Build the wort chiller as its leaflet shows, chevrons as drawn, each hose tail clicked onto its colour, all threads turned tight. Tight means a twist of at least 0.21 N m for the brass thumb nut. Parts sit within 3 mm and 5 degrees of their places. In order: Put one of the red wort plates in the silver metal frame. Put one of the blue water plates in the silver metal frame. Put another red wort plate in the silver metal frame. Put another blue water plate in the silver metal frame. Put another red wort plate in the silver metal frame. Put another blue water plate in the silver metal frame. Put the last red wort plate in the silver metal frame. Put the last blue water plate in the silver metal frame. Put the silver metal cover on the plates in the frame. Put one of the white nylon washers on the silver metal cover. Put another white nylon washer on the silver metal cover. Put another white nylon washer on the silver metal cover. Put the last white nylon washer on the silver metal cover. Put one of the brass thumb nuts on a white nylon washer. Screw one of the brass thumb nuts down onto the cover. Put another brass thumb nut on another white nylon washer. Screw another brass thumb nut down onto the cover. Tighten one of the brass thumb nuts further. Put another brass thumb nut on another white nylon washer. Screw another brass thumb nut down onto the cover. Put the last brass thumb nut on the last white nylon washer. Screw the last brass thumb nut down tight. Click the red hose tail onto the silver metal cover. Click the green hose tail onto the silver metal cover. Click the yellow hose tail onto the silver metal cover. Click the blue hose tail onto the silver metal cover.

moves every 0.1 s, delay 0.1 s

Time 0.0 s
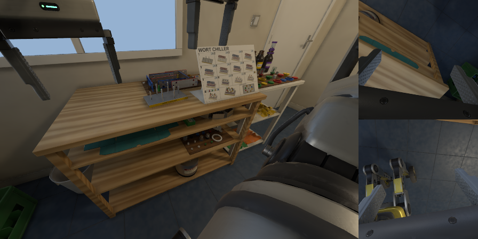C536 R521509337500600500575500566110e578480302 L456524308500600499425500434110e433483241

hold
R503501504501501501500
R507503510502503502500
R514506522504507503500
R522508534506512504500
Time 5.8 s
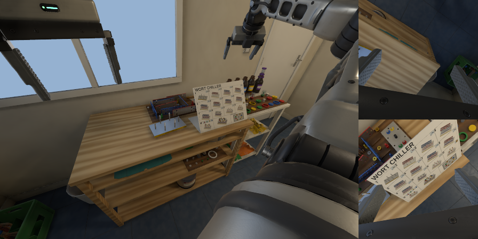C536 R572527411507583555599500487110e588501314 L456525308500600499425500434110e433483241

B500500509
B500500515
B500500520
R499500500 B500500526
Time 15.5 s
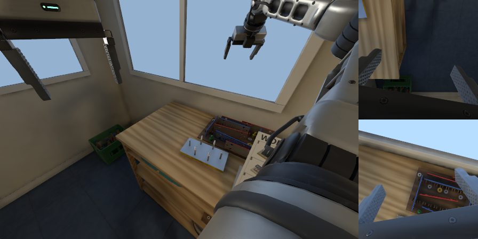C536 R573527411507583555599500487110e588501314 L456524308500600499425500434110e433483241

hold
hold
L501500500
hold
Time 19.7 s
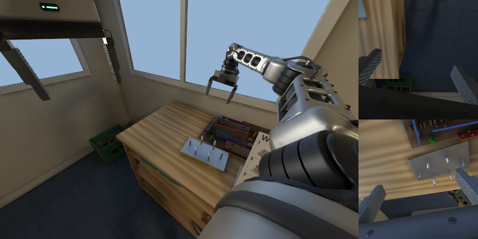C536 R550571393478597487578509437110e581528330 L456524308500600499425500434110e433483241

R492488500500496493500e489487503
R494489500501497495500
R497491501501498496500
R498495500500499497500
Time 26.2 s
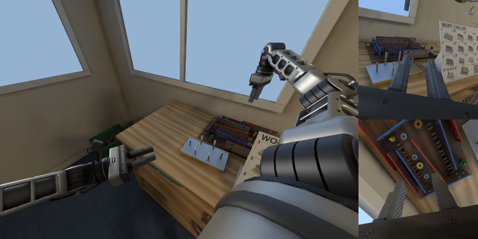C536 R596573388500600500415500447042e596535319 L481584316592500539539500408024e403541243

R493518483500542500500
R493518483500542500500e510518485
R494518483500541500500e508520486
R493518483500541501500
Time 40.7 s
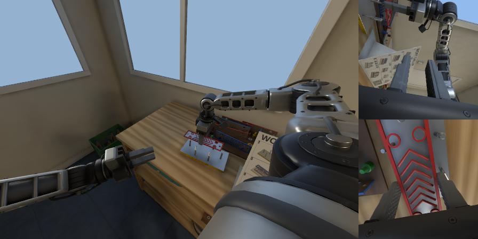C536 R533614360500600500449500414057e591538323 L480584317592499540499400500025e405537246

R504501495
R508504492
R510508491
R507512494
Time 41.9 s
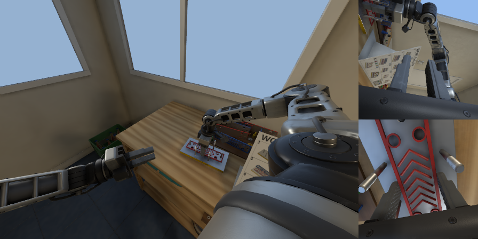C536 R537633357500600500449500414057e590541324 L480584317592499540499400500025e405537246

R500504500
hold
R500501500500500500500
hold
hold
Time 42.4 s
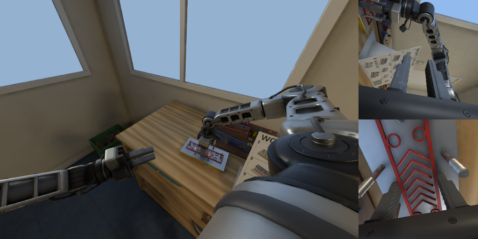C536 R536634357500600500449500414057e589541325 L480584317592499540499400500025e405537246

R500501500500500500511 L500500500506500503500e498504498
R500500500 L500500500514500507500
R501495500 L500500500526499511500
R501488500 L500499500536499516500
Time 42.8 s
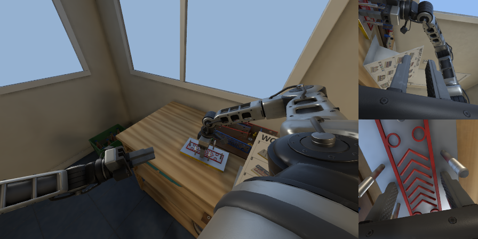C536 R537634357500600500449500414068e589541325 L480584317592500540506401486025e404538245

R500476500 L500500500543500519500
R499466500 L500500500545500520500
R502460501 L500500500546499520500
R508459503500501500474 L500500499545500519500
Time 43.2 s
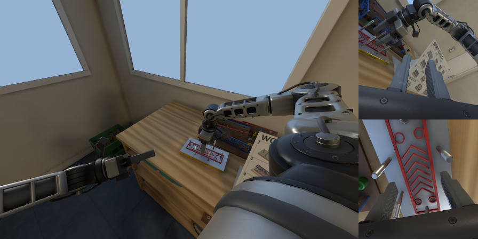C536 R537623357500600500449500414068e592539322 L480584317592500540530434431025e402543243

R523469508500503500500 L500500500541500518500e498509496
R539481513500505500500 L499500501535499515500
R548490516499505500500e517496479 L500500500525500511500e500502499
R549493516499506499500 L500500499515500507500e501495503
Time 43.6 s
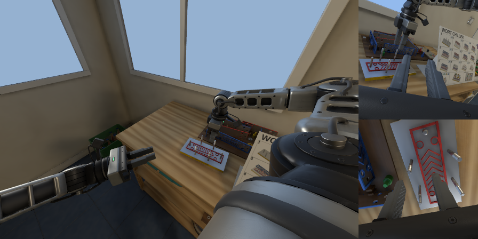C536 R549610361500600501445500416042e599534315 L480584317592500540540489409025e401547240

R549494517500506500500 L500499500507500503500
R549495516500506499500
R543495514500505499500 L501500500
R535495512500504500500
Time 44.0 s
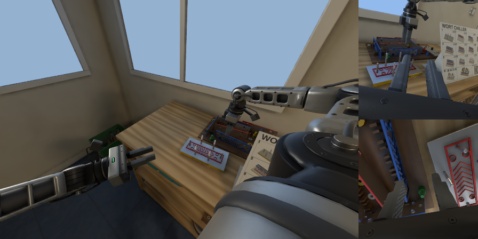C536 R569608368500600500438500422042e604533308 L480584317592500540540500408025e401545241

R524497509501503500500
R515498505
R507499502
hold
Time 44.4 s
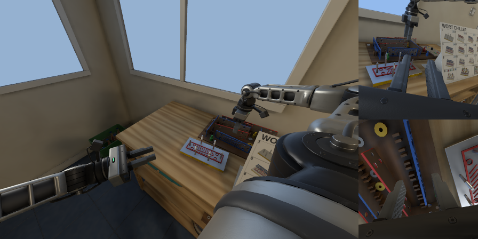C536 R579606371500600500435500424042e605533306 L481584317592500540540500408025e401546241

hold
R500506501499501500483
R499513502
R498523503
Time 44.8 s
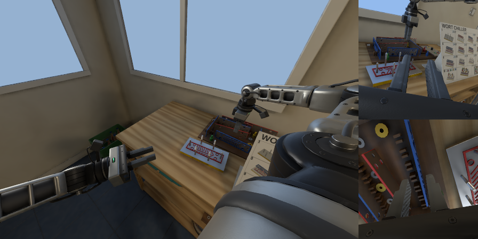C536 R579607371500600500435500424026e605533307 L481584317592500540540500408025e401546241

R497529502
R498531502
R499528501
R500522500
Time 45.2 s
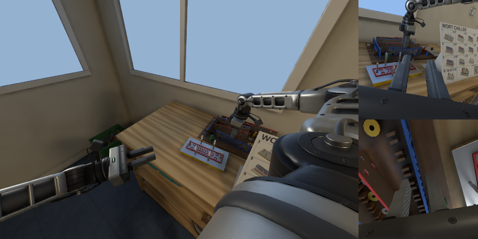C536 R578620372500600499435499424025e602534311 L481584317592500540540500408025e401546241

R500515500
R500509500
R499506500
hold
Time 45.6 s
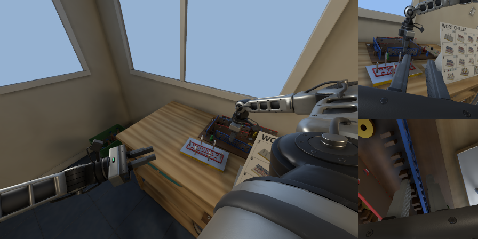C536 R578626372500600499435500424025e600535314 L481584317592500540540500408025e401546241

hold
hold
R500500500500500499475
R500499500 L499500500
R500494500
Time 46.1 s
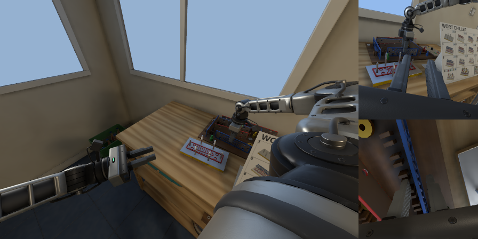C536 R578627372500600500435500424025e600535314 L481584317592500540540500408025e401546241

R500486500
R500472500
R499461500
R498455499500499500500
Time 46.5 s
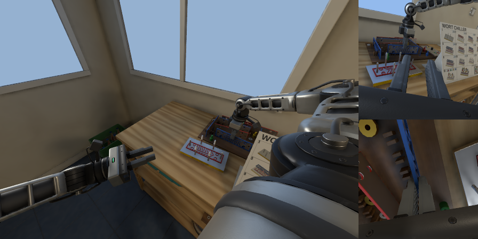C536 R578620372501600500435500424004e601534312 L480584317592500540540500408025e401546241

R494455496500496500500e509499488
R480463487500487501500e508502488
R466473477500479501500
R459479471500474500500
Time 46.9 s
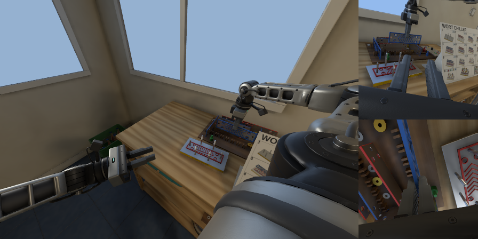C536 R574603370500600500442500419004e605533306 L480584317592500540540500408025e401546241

R456482469499472500500
R455484469499472500500
R455485469499472500500 L501500500
R455485468499471500500 L507501502
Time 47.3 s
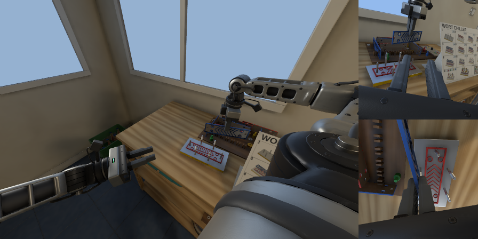C536 R556594357501600500478501402004e606533305 L480584317592500540540500408025e401546241

R454484468499471500500 L515502506
R455484469499472500500 L526504512
R457485471499474501500 L536505516
R465489477499481501500 L540505518
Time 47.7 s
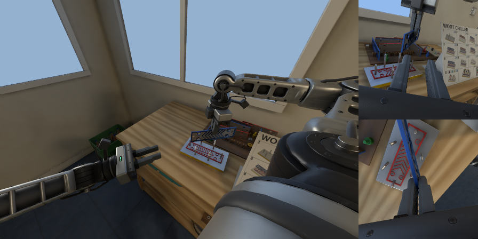C536 R536587344501600500520500402004e601533313 L487585319592500540540500408025e405548244

R474494484500489501500 L537503516
R484498491500495500500 L529501513
R491499496 L522501510
L514500506
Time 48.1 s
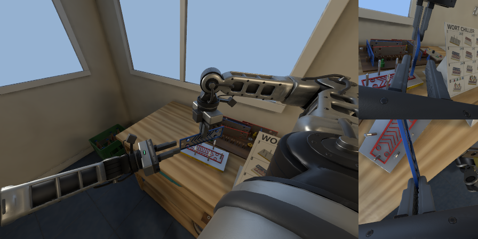C536 R525584336501600500539500408004e594535320 L502586326592500540540500408025e415552252

L509500504500500500475
hold
hold
hold
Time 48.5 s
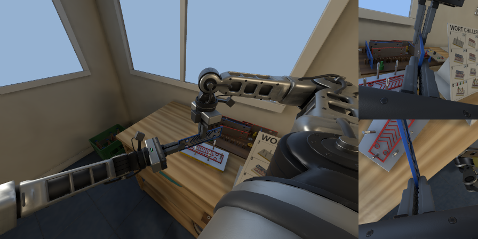C536 R524584336501600500540499408004e594535321 L506586328592500540540500408005e418553255

hold
hold
R499500501500501501540
R499500501500501501540
R500500500500500500540
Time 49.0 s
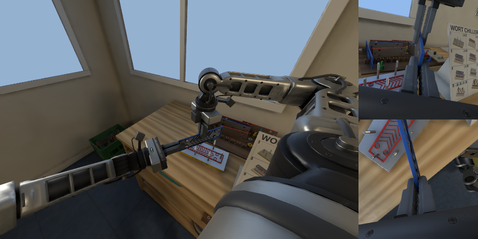C536 R524584336500600500540500408019e594535321 L506587328592500540540499408005e418553255

R500500500500500500532 L500499500501500500500
hold
hold
L500500500494500497500
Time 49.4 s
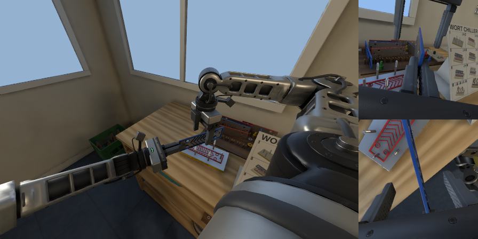C536 R524584336500600500539500408076e594535321 L507586328592500540540500408005e418552255

R500501500 L500500500484500493500
R500502500 L500500500471500487500
L500500500459500482500
L500500499451501478500
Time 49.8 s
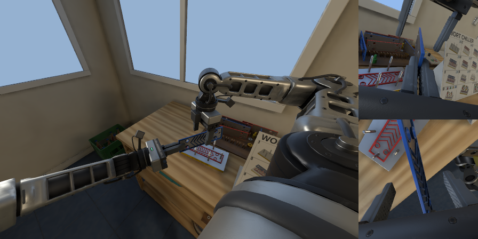C536 R524585336500600500539500408076e594535321 L506587328592500540539475411005e419550255

L500499500449501477500
L500499500449500478500e504489504
L500500500451500479500e502494502
L500500500459500482500e500499500
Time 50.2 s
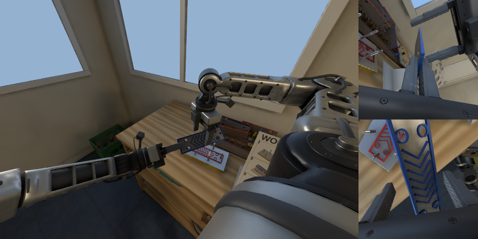C536 R524585336500600500539500408076e594535320 L507586328592500539522418447005e421545258

L500500500471500487500
L500499500483500493500
hold
L501500500499500499500
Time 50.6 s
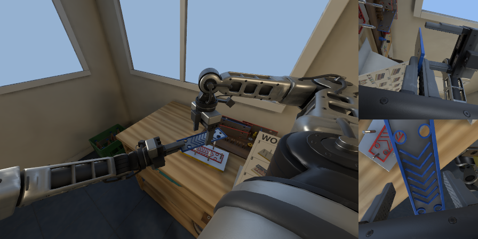C536 R524585336500600500539500408076e594535320 L506586328592500540501400499005e422544258

L500500500
hold
R501501498
R502503496
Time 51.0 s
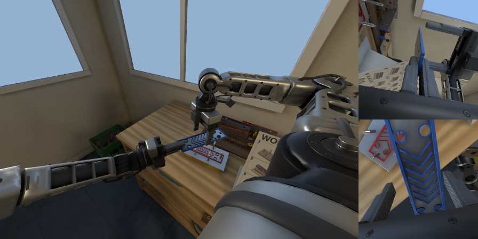C536 R524585336500600500539500408076e594535320 L506586328592500540500400500005e422544258

R503504496
R503505497500501500500
R502504498501501500460
R501502499501501500460
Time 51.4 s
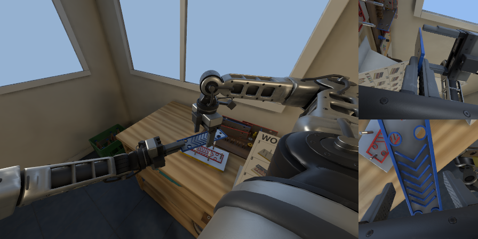C536 R525586334500600500539500408076e595535319 L506586328592500540500400500005e422544258

R500500499500500500460
R500500500499500500490
R500500500500500500490 L500500500500500500520
R500500500500500500490
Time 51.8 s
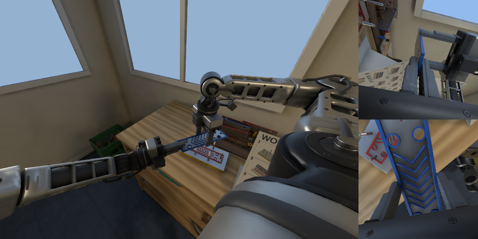C536 R525587334500600500538500408057e595535319 L506586328592500540500400500005e422544258

hold
L500500500
R502500501 L497499499
R507500503 L493499497
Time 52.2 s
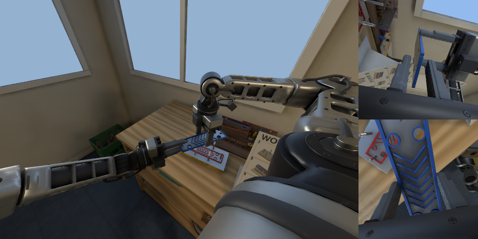C536 R525587334500600500538500408057e595535319 L506586328592500540500400500025e422544259

R513505510500507500500 L484499493
R518515519500518500500 L474498488
R518525526500528500500 L466497485
R514531529500535500500 L463496484
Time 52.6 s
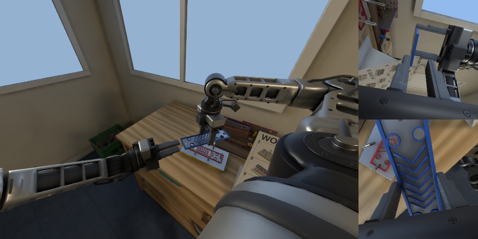C536 R530590339500600500527500404057e598534316 L500586325592500540500400500025e417542256

R510535530500539500500 L464496484
R508536531501540500500 L469498486
R507533527501534499500 L476498490
R505529519501524500500 L485498493
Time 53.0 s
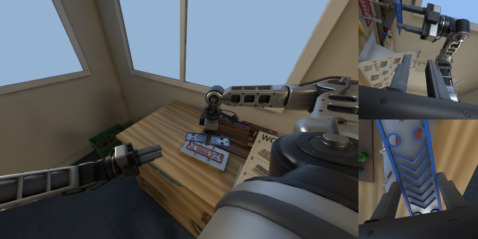C536 R535604351500600500472500404057e597535317 L485584318592500540500400500025e408537249

R503522511501514500500 L492499496
R501513504500506500500
R500506501500502500500 L499500500
hold
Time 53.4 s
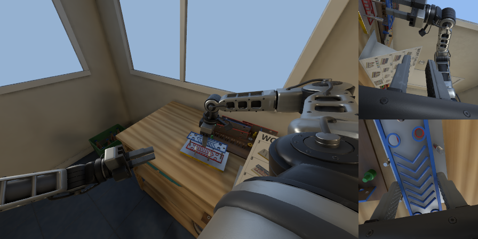C536 R537614357500600500449500414057e594537320 L480584316592500540500400500025e405535246

hold
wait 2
R500502500
R500505500
R500510500
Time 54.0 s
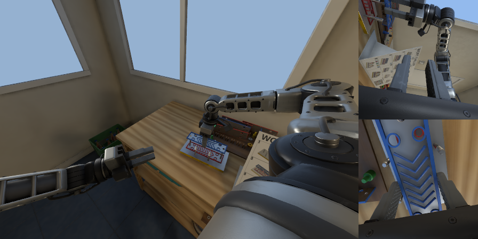C536 R537615357500600500449500414057e594537320 L480584317592500540500400500025e405535247

R500514500500499500500
R500515500
R500515500
R500521500
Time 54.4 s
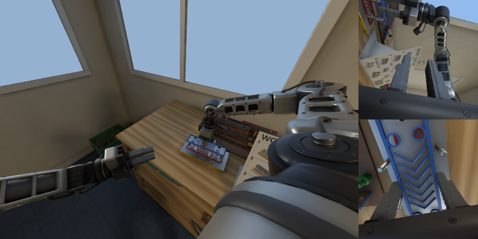C536 R537621357500600500450500413057e593538321 L480584317592500540500400500025e405535247

R500526500
R500523500
R500516500
R500509500
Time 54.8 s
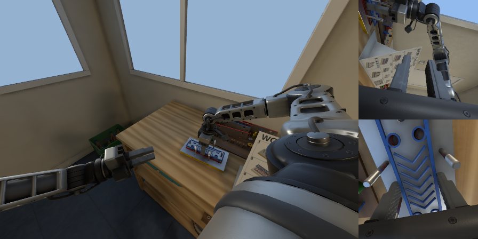C536 R537630357500600500450500413057e590541324 L480584317592500540500400500025e405535246

R500504500
hold
hold
R500501500500500500511 L500500500506500502500
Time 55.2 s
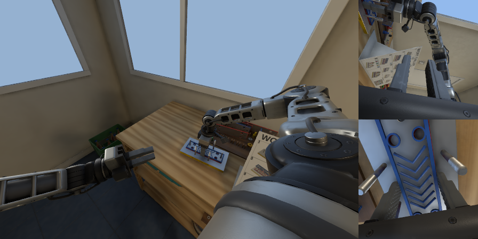C536 R537633357500600500450500413057e590541324 L480584317592500540500400500025e405535247

R500500500 L500500500514500506500
R500495499 L500500501526500511500
R500485499 L500500500537500516500
R500472500 L500500500543500518500
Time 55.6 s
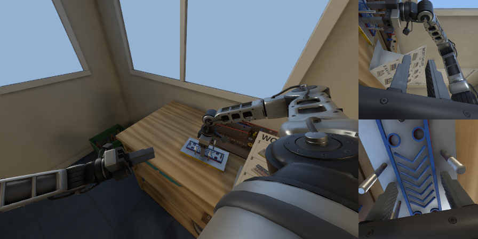C536 R537631357500600500450500413068e590541324 L480584317592500540512405472025e404537246

R501462501500502500474 L500500500545500519500
R504459504500510500500 L500500500546500520500
R509462508500519500500 L500500500546499520500
R516476513500531500500 L500500500541499517500
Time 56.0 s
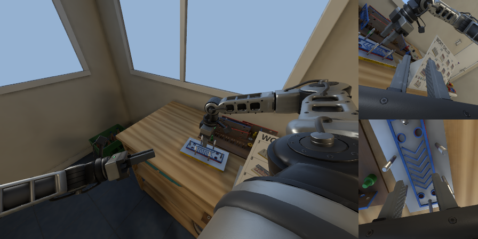C536 R538615358500600500441500419042e594537321 L480584317592500540534449421025e402542243

R520490516499540500500 L500500500535500515500
R522497518499543500500 L500500500525500511500e500502500
R522498518500543500500 L500500500515500507500
R523498518501544500500 L500500500507500503500
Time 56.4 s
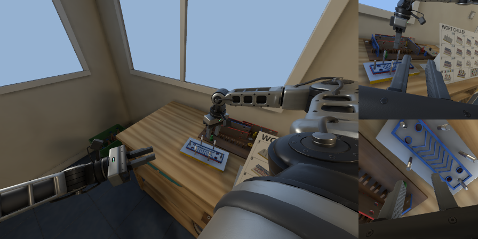C536 R546611365500600499407500464042e597535318 L480584317592500540540496408025e401546241

R522498518500544500500
R522498518500544500500 L500500500
R522498518500543500500
R522497518500543499500
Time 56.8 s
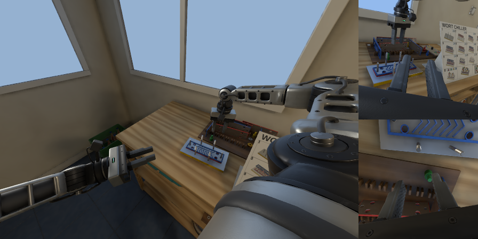C536 R556610373499600500404499529042e597534317 L480584317592500540540501408025e401546241

R522497518500544499500
R522498518500544500500
R522498518501544500500
R521497518501543500500
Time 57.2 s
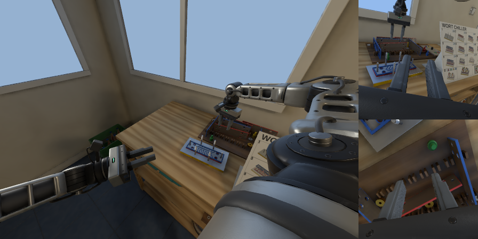C536 R566609380500600500441500581042e597535318 L480584317592500540540500408025e401546241

R522497518500543500500
R522497518500544500500
R521498517500543500500
R519498516500539500500
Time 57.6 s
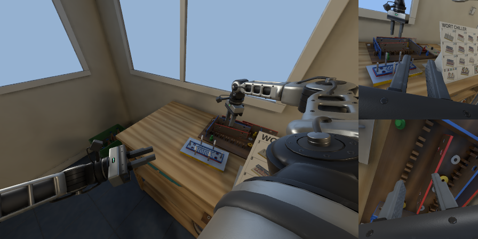C536 R575607388500600500502500600042e595536320 L480584317592500540540500408025e401546241

R517498513500533499500
R512498510500523499500
R507499506500514500500
R503500503500507500500
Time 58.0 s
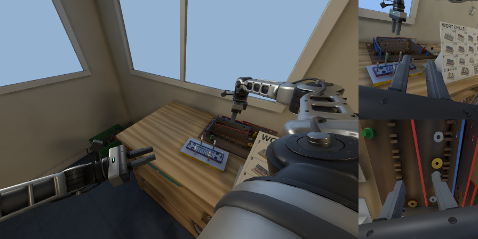C536 R581607393500600500544500590042e592538323 L480584317592500540540500408025e401546241

R501500501
R500500500
hold
R500501500500500500483
R501505499
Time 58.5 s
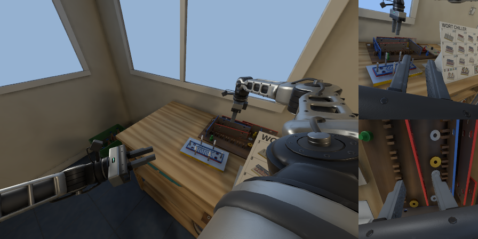C536 R582607393500600500547500588042e591538323 L480584317592500540540500408025e401546241

R502512499
R503522499500499500500
R503530499
R502531499
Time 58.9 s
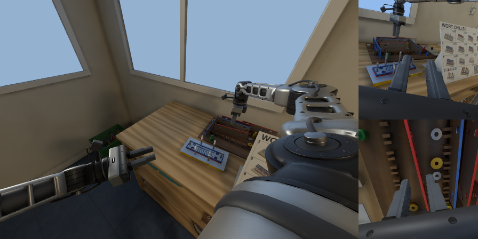C536 R583613393500600500547500588025e590539324 L480584317592500540540500408025e401546241

R502528499
R501521500
R501515500
R500510500
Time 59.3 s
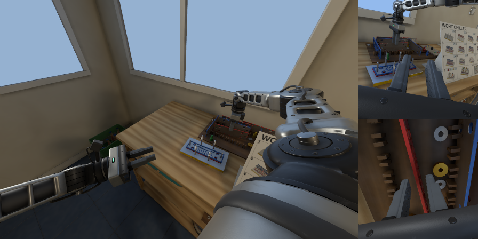C536 R583624393500600500547500588025e588543325 L480584317592500540540500408025e401546241

R500506500
hold
hold
hold
R500500500500500500475
